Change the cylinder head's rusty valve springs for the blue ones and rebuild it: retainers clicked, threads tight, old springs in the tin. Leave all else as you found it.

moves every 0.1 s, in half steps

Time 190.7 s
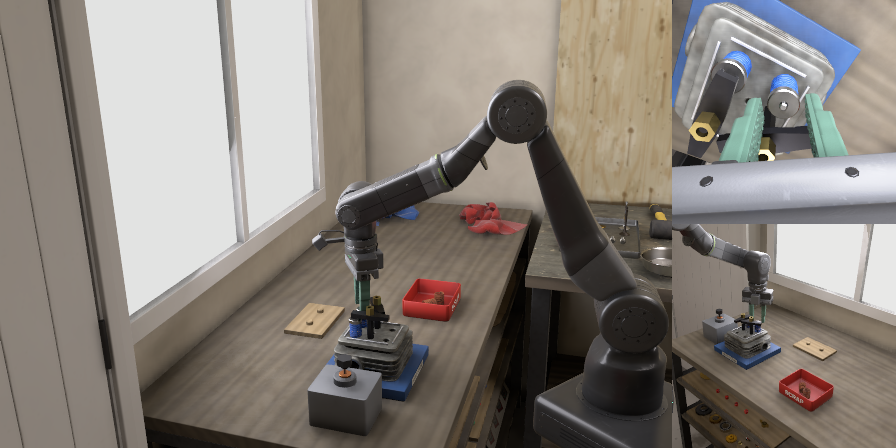C518 R509665601500600500481500598033e579556566

R503498500
hold
hold
hold
R503502500
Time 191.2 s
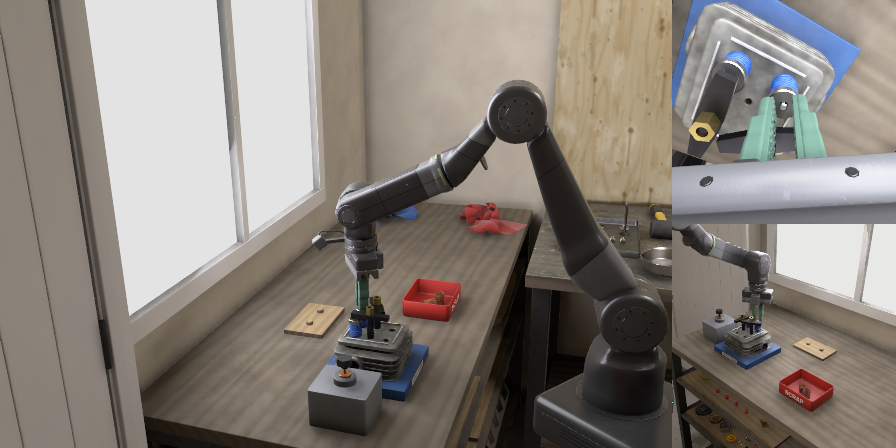C518 R509665601500600500481500598013e579556566

R503506500
hold
hold
hold
R503506500
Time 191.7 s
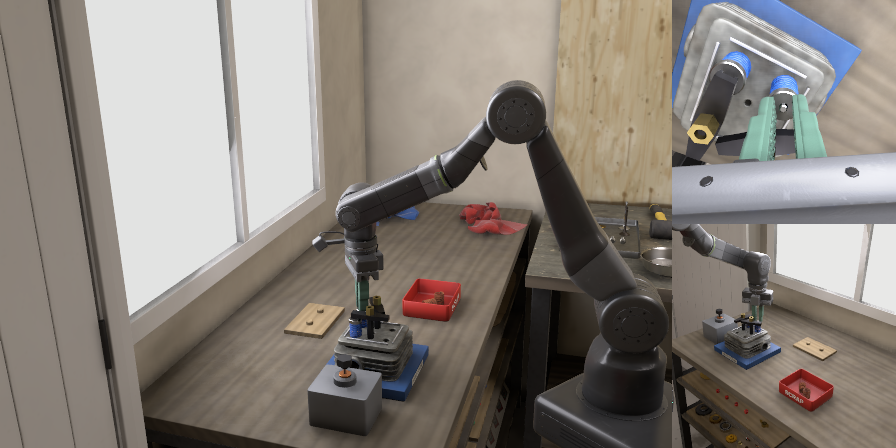C518 R509666601500600500481500598013e578557566

R503512500
R503518500
R503524500
R503528500
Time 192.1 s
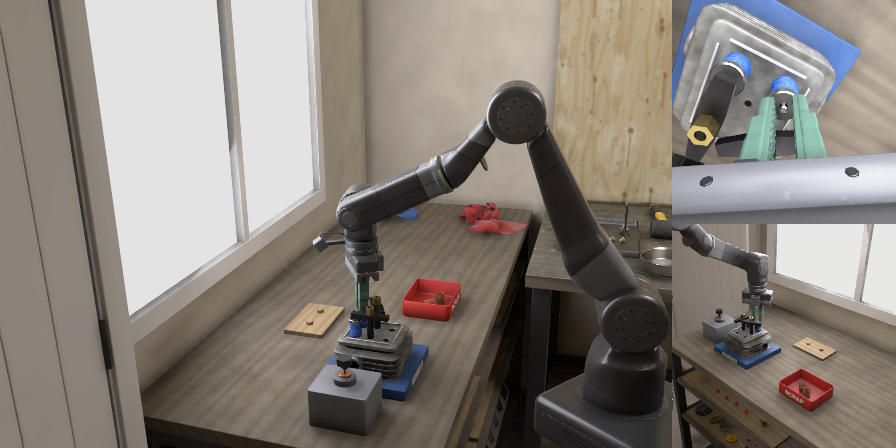C518 R509666601499600500480500598013e578557566

R503532500
R503534500
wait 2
R503524500
R503514500
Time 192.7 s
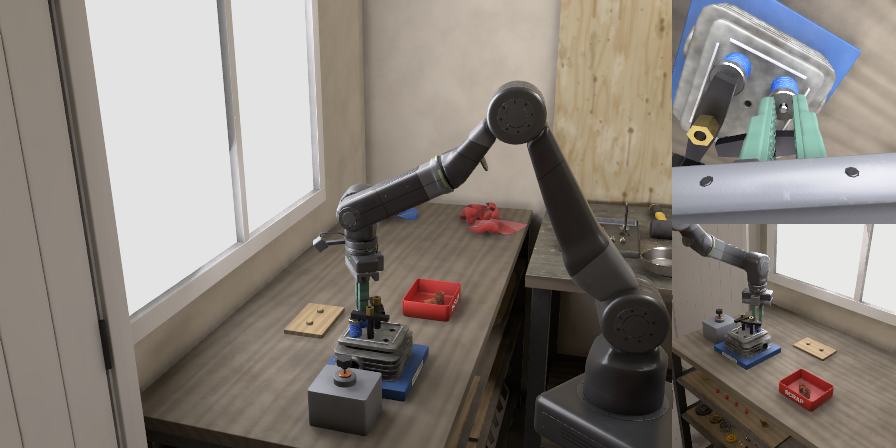C518 R509666601499600500480500598013e578557566

R503504500
R503496500500500500520
R503494500
R503494500
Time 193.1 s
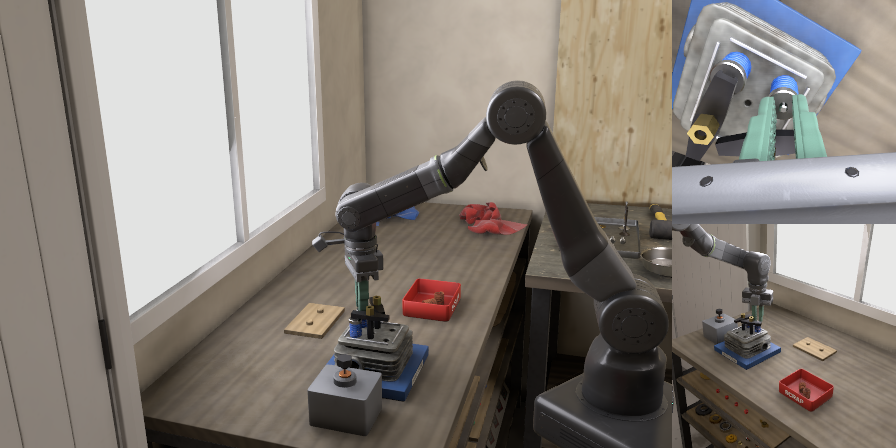C518 R509666601500600500480500598013e578557566

hold
hold
hold
hold
R503502500
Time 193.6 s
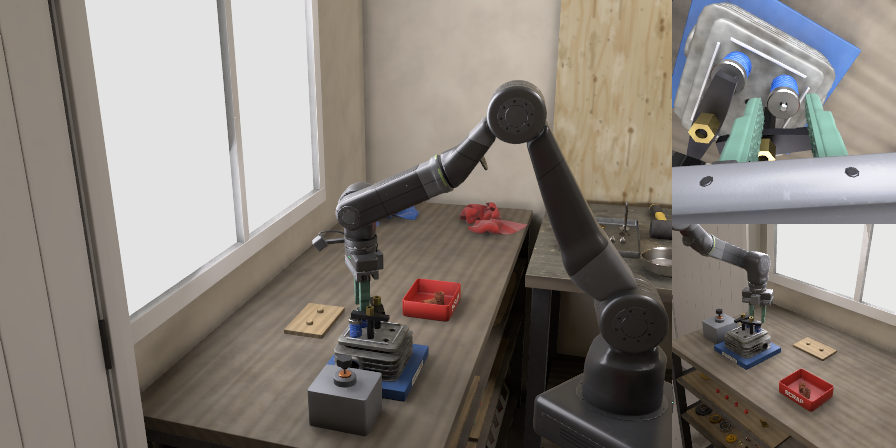C518 R509665601500600500480500598033e579556566

R503508500
R503510500
R503508500
hold
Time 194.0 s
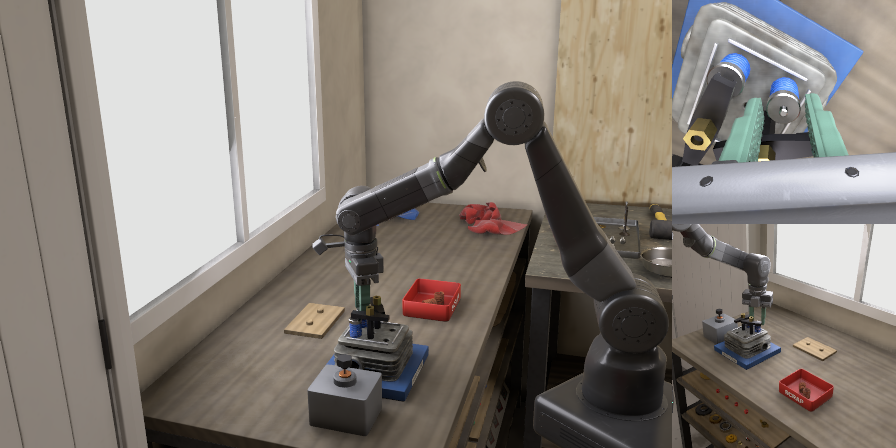C518 R509668601500600500480500598033e578557566

R503500500
R503500500500500500467
hold
hold
hold
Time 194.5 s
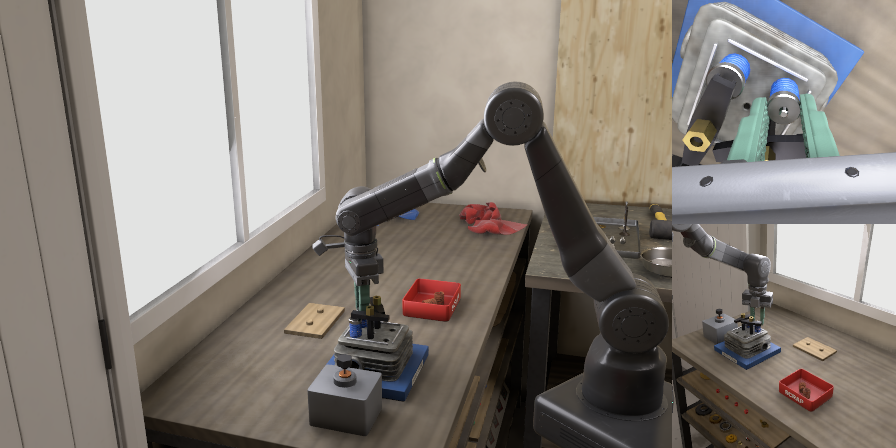C518 R509668600500600500480500598024e577557566

hold
hold
R501496501
R501494501
R501492501
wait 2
R501492501501500501510
hold
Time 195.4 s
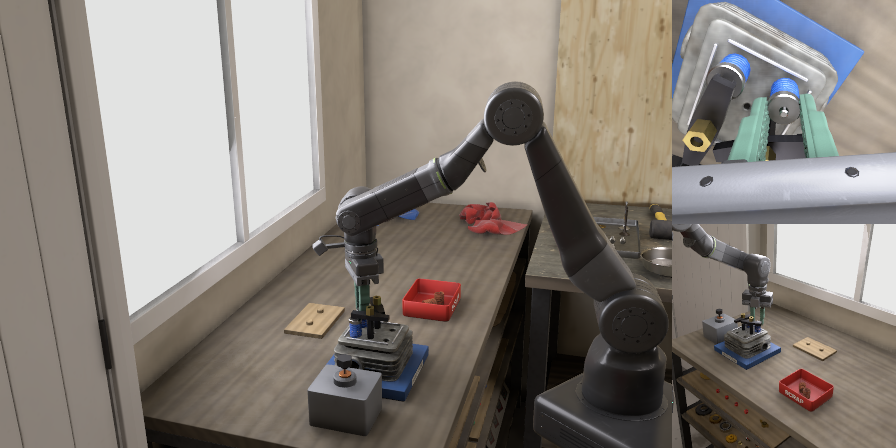C518 R509668601500600500480500598024e578557566

hold
R503494500
R501492499
R501482499
